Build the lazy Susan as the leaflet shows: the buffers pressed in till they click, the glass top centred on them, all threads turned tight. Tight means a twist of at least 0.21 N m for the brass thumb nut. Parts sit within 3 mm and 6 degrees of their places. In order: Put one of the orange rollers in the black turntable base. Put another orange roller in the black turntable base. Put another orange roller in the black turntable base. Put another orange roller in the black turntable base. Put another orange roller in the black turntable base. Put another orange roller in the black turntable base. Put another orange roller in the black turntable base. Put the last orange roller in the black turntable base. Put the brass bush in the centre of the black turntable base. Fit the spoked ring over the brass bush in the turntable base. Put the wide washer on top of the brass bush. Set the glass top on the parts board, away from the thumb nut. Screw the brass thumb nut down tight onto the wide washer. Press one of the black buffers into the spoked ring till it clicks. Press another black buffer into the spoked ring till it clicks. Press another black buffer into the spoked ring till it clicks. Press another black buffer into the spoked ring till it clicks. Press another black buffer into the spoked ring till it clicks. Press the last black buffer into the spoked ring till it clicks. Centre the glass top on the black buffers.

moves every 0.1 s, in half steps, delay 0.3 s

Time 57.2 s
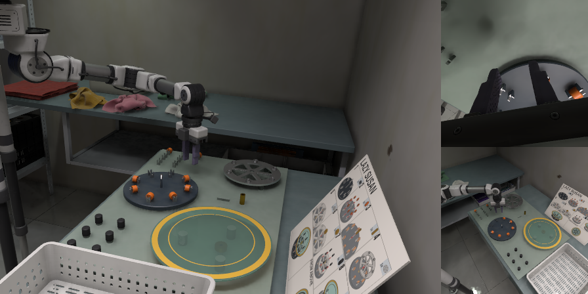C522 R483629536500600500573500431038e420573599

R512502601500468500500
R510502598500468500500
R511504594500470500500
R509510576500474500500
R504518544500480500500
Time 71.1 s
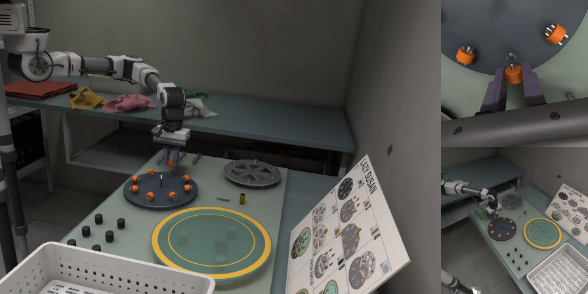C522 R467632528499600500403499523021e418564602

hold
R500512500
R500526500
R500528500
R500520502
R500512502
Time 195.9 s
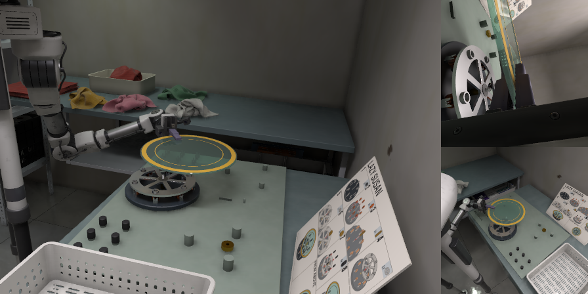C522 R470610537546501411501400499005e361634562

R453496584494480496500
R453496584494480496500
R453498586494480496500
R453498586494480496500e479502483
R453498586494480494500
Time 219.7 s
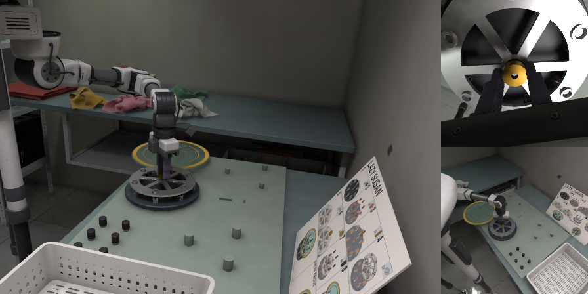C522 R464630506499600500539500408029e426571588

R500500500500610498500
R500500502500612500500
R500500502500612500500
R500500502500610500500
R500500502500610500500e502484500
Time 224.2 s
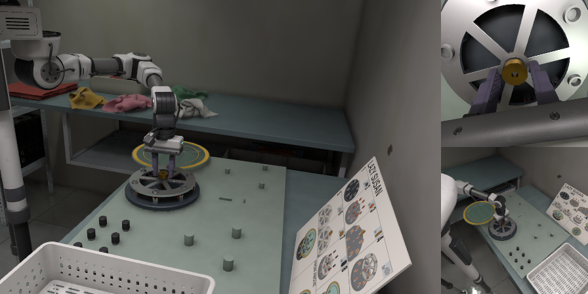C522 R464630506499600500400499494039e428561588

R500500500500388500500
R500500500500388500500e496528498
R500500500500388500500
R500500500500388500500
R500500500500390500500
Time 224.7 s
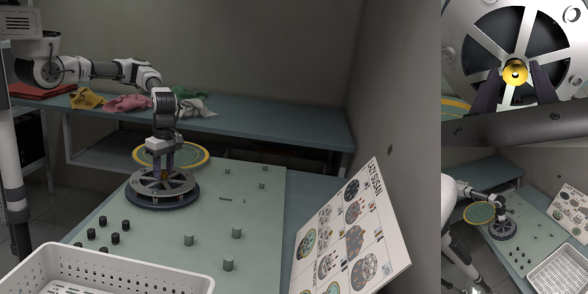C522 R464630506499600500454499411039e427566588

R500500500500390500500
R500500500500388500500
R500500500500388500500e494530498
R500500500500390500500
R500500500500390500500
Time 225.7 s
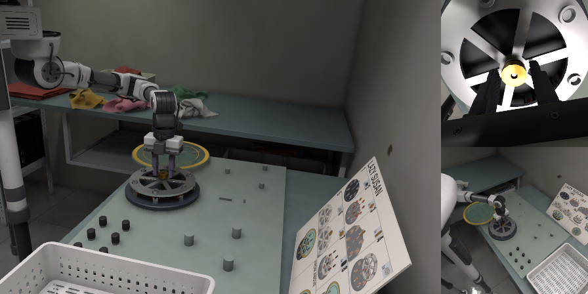C522 R464630506500600500599500490039e425578587

hold
R500502498500500500461
hold
R500500500
hold
hold
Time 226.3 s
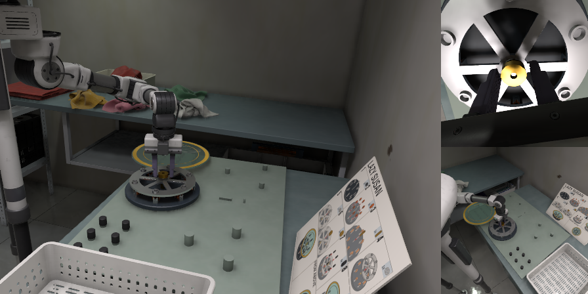C522 R464630506500600500600500509039e424581586

hold
R502500500500524500500
R502500500500568500500
R502500500500600500500
R502500500500610500500
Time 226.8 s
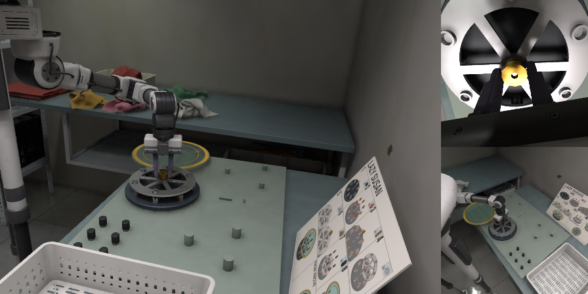C522 R464630506500600500600500503031e424581586

R502500500500612500500
R502500500500612500500e506474502
R502500500500612498500
R502500500500612498500
R502500500502612500500e506478502
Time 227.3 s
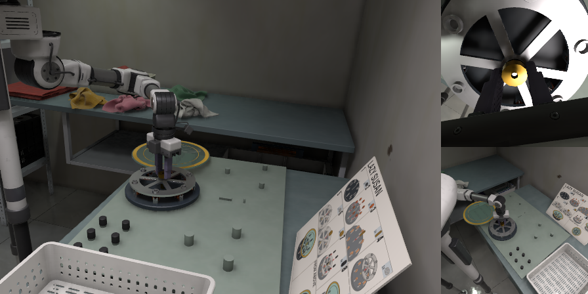C522 R464630506499600499558500419031e426573587

R502500500500612498500
R502500500500612498500
R502500500500610500500
R502500500500610500500
R502500500500612498500
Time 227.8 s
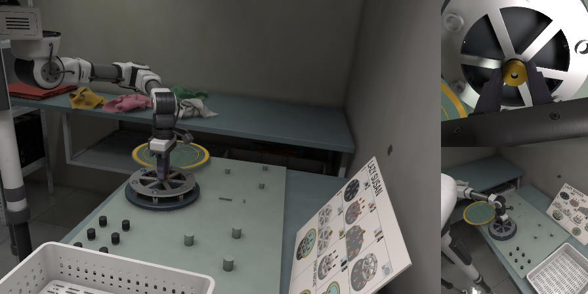C522 R464630506499600500460499408031e427566588

R502500502500612498500e500484502
R502500500500612498500
R502500500500612498500
R502500500500610498500
R502500502500610498500e502484498
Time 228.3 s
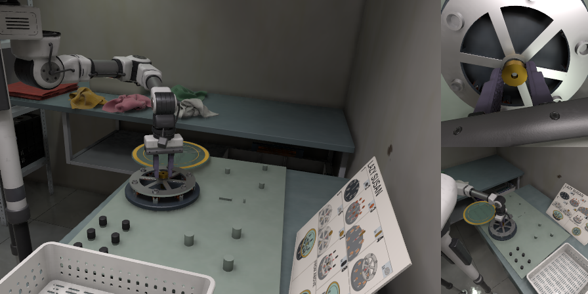C522 R464630506499600499401499487031e428561588

R502500502500612498500
R502500500500612498500
R502500500500612498500
R502500500500612498500e502490498
R502500500500612498500
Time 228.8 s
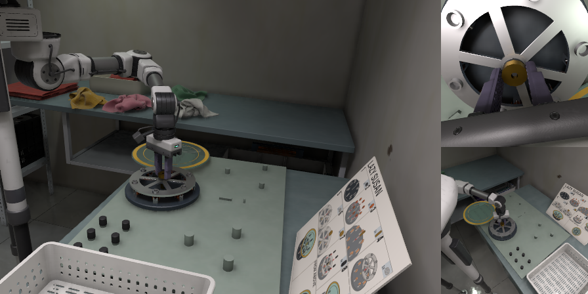C522 R464630506499600500438500578031e429556587

R502500500500610498500
R502500500500610498500
R502500500500612498500e500492500
R502500500500612500500
R502500500500586500500
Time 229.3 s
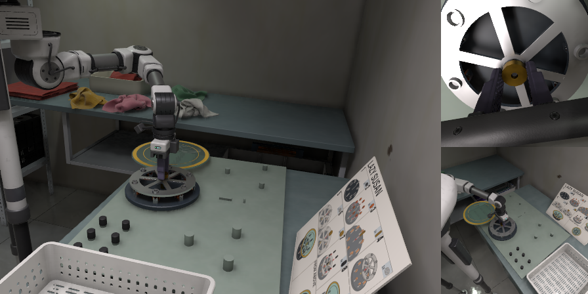C522 R464630506499600500534500594031e430552587

R502500500500544500500
hold
hold
hold
R502500500500498500510
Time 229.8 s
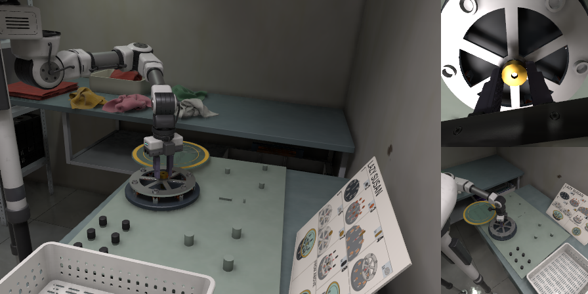C522 R464630506499600500582501557031e430551586

R502500500500498500508
hold
hold
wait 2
R498500500500476500500
R500500500500432500500
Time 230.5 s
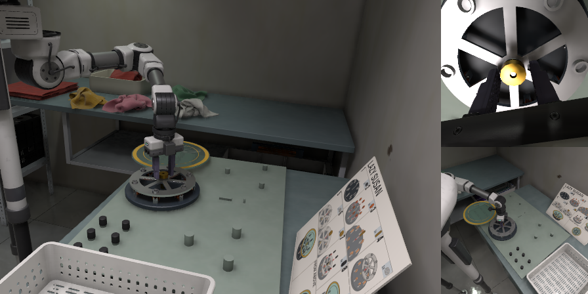C522 R464630506499600500582501558039e430551586

R500500500500400500500
R500500500498390500500e494518506
R500500500500388498500
R500500500500388500500
R500500500500390500500
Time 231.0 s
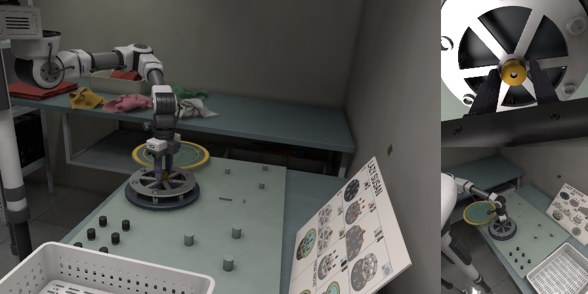C522 R464630506499600500542500591039e430552586

R500500500500388500500e498518502
R500500500500388500500
R500500500500388500500
R500498500498390500500
R500500500498390500500e494520504
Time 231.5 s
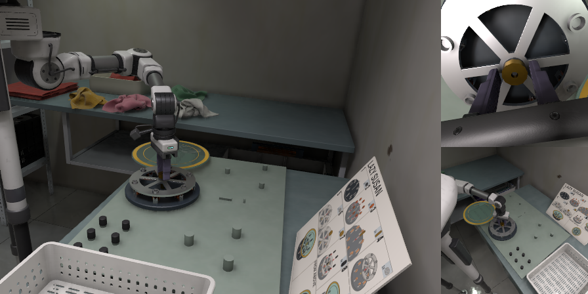C522 R464630506500600500443500582039e429556587

R500500500500388500500
R500500500500388500500
R500502500500390500500
R500500500500390500500e498524498
R500500500500388500500
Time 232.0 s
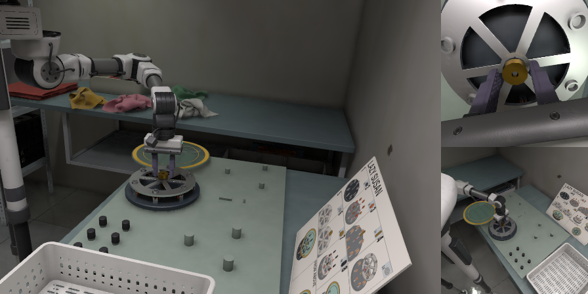C522 R464630506500600500401500484039e428561588

R500500500500388500500
R500500500500388500500
R500500500500388500500
R500500500500388500500e494526502
R500500500500390500500
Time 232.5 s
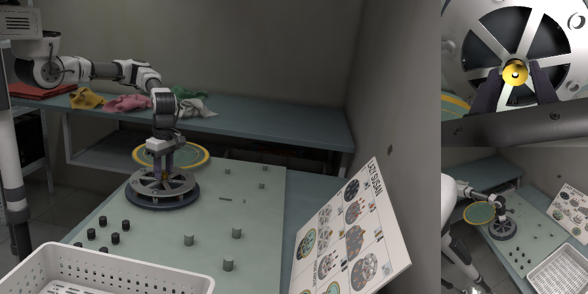C522 R464630506499600500463500407039e427566588

R500500500500390500500
R500500500500388500500
R500500500500388500500e494530498
R500500500500390500500
R500500500500390500500
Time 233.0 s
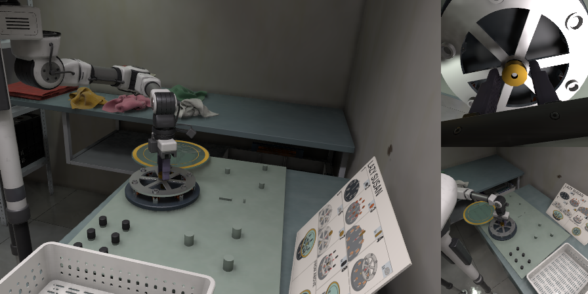C522 R464630506499600500560500420039e426573587

R500500500500388500500
R500500500500412500500
R500500500500456500500
hold
hold
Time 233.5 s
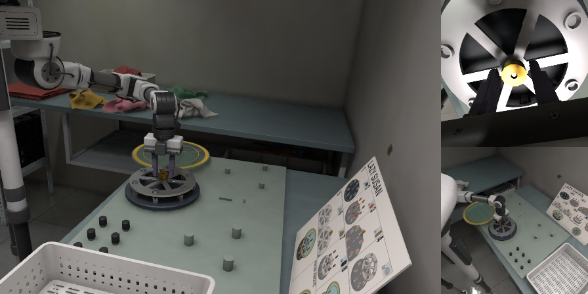C522 R464630506499600500600501504039e425580586

R500500500500502500461
hold
hold
hold
R502500500500506500500
R502500500500542500500e502494500
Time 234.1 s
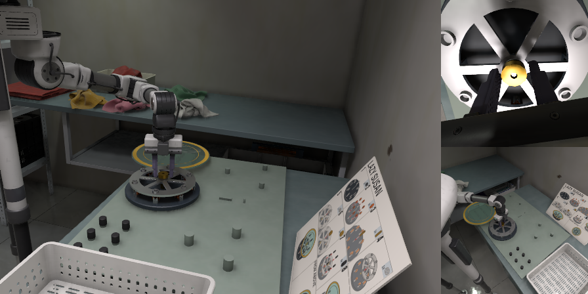C522 R464630506499600500600501509031e425580586

R502502500500582500500
R502502500500600500500
R502502500500604500500
R500502500500606498500
R500502500500606498500e504480500
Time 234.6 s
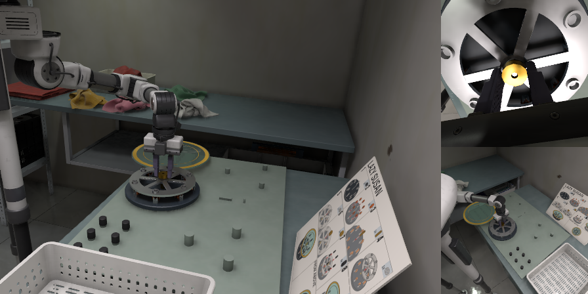C522 R464630506499600500595501470031e425577587

R500502500500604500500
R500502500500604500500
R500502500500604500500
R500502500500604500500
R500502500500604500500
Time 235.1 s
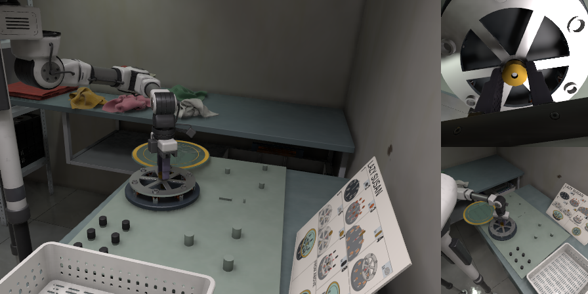C522 R464630506500600500539500408031e426571588

R500502500500604500500e502484502
R500502502500604500500
R500500502500604500500
R500502502500604500500
R500502502500604500500
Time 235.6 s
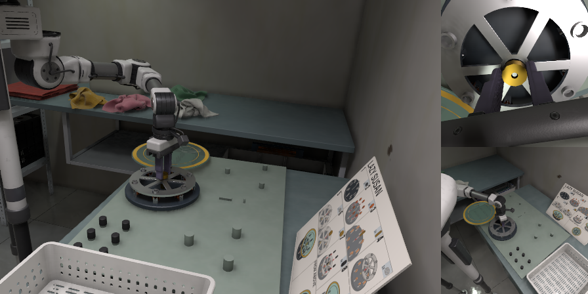C522 R464630506499600500439499421031e428564588

R502502502500604498500e502486498
R502502502502604498500
R502502502502604498500
R502502502500604498500e500490500
R502502502500604498500
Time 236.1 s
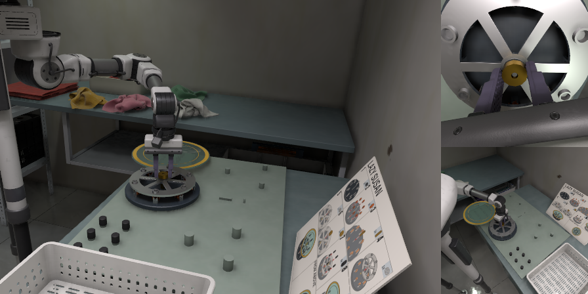C522 R464630506499600499400499505031e429559588

R502500502500604498500
R502500502500604498500
R502500502500604498500e502492498
R502500500500604498500
R502502500500604498500
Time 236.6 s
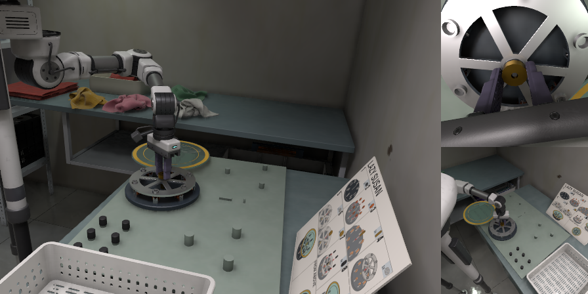C522 R464630506499600500439500579031e429556587

R502502500500606500500
R502502500500606500500
R502500500500604500500e502492498
R502500500500596498500
R502500500500562498500
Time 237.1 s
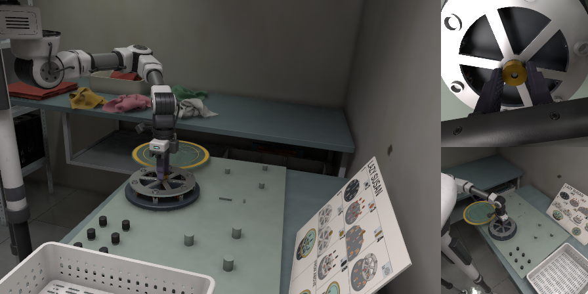C522 R464630506499600500540501592031e430551587

hold
hold
hold
R502500500500500500510
R502500500500500500508
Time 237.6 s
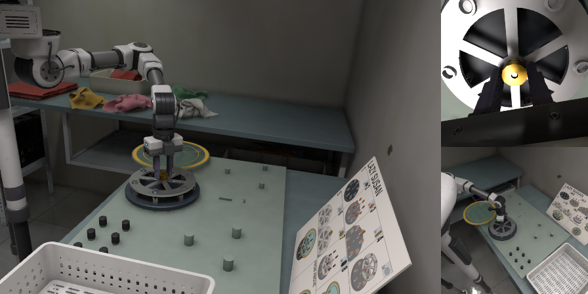C522 R464630506499600500582501557031e430550587

hold
hold
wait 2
R500500500500476500500
R500500500500436500500
R500500500500408500500
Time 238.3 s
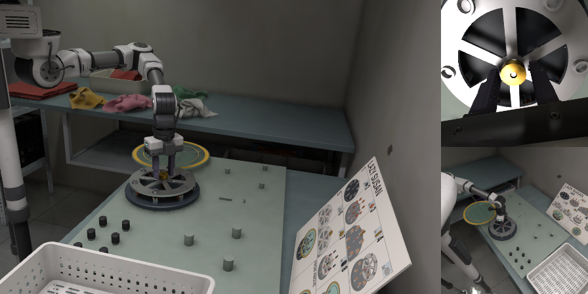C522 R464630506499600500582501557039e430550586

R500500500500398500500e498514502
R500500500500396500500
R500500500500396500500
R500500500500396500500
R500500500500396500500e500516502
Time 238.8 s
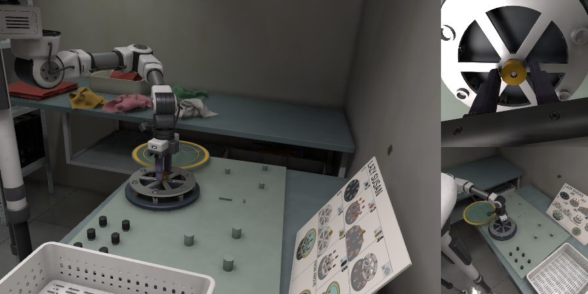C522 R464630506499600500519500598039e429553587

R500500500500398500500
R500500500500398500500
R500500500500396500500
R500500500500396500500e496520504
R500500500498396500500
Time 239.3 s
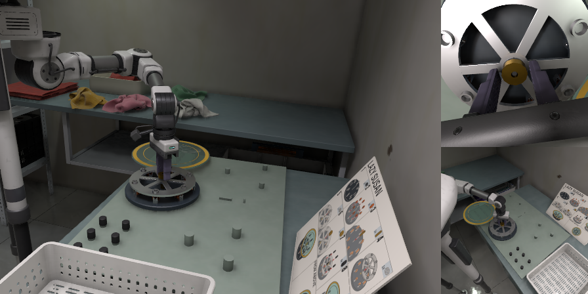C522 R464630506499600500431500572039e429556587

R500500500498396500500
R500500500500398500500
R500500498500398500500
R500500498500396500500e498520500
R500500500500396500500
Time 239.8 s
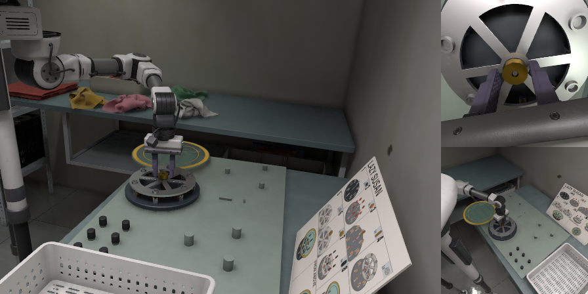C522 R464630506499600499400499494039e428560588

R500500500500396500500
R500500502500396500500
R500500502500396500500e496524498
R500500500500398500500
R500500500500398500500
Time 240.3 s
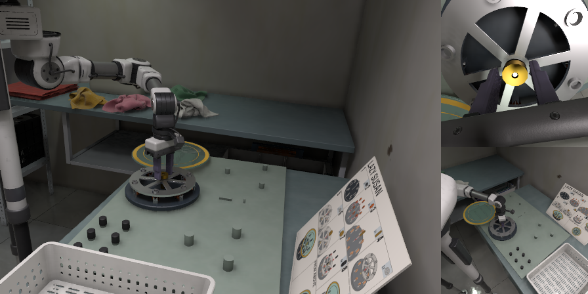C522 R464630506500600500456500410039e427565588

R500500500500396500500
R500500500500396500500
R500500500500396500500
R500500500500420500500e496524498
R500500500500460500500
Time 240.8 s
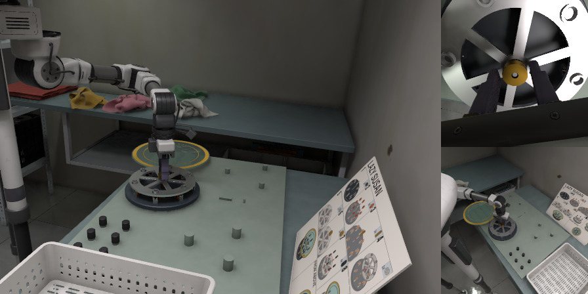C522 R464630506500600500548500412039e426571588

hold
hold
hold
R500500500500500500461
hold
hold
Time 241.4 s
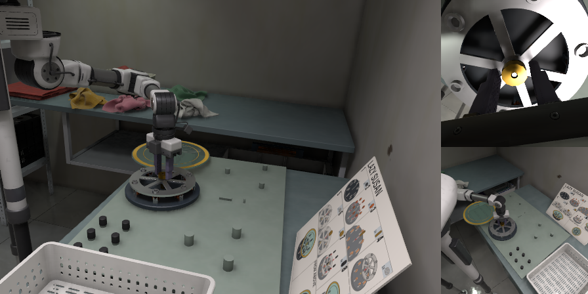C522 R464630506500600500576500435039e426574587

hold
hold
hold
R500500500500524500500
R500500500500564500500
R500500500500592500500
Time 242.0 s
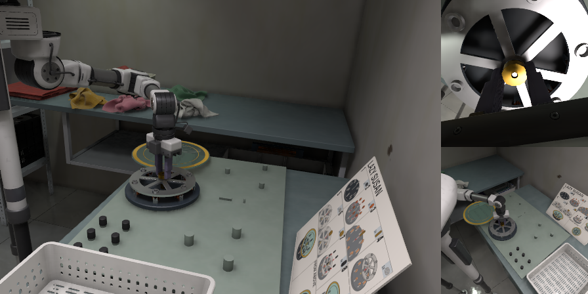C522 R464630506500600500576500435029e426574587

R500500500500600500500
R500500500500600500500
R500500500500602500500e502484502
R500500500500602500500
R500500500500602500500
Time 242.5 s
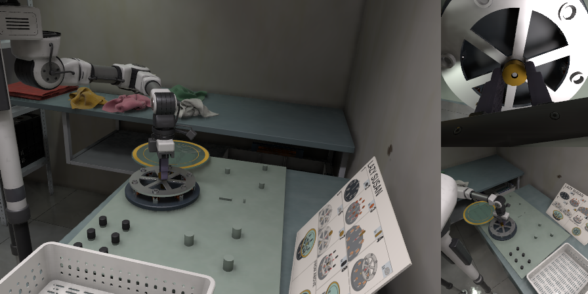C522 R464630506499600500510500401029e427568588

R500500502500602500500
R500500502500602500500
R500500502500602500500
R500500502500602498500e500490500
R500500502500602498500
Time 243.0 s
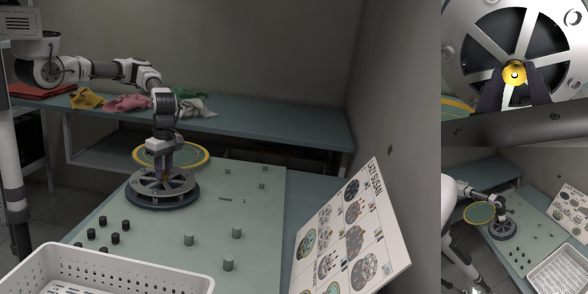C522 R464630506499600500425499433029e428563588

R500500502500602500500
R502500502500602500500
R502500502500602498500
R502500502500602498500
R502500502500602498500e500490500
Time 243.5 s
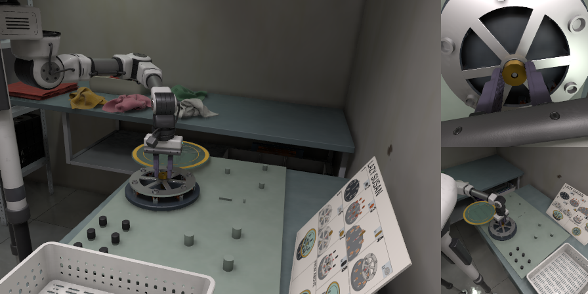C522 R464630506499600499402499521029e429559588

R502500502500602498500
R502500502500602498500
R502500502500582498500
R500500500500544500500
R500500500500516500500
